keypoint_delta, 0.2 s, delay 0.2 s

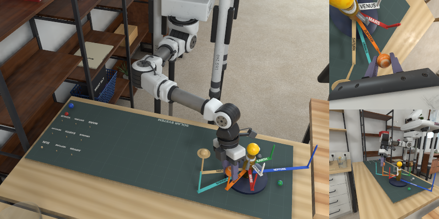R 225 925 716, 14 96 -24, 49 -28 -83, 32. Base. Camera 1086, 0 66 75, 100 0 0

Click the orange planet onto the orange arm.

R500499500492504512507496488 B500500500
